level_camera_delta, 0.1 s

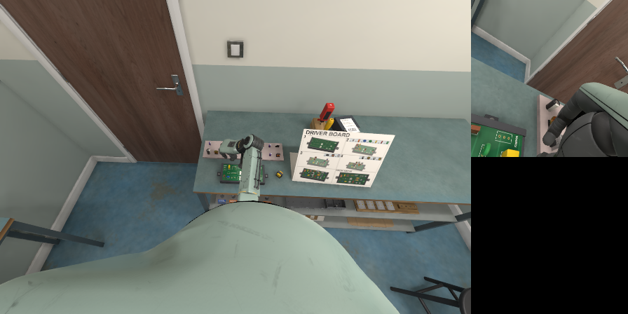R -38 861 548, 1 99 15, -89 -6 46, 4, tips 20 40 149, 21 73 150, 8 52 90, -14 49 79. Base. Camera 936, 0 84 54, 100 0 0

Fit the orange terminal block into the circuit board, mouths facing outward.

R499500523498523500499t500500500i499501500m500500499r500500500 B500500500
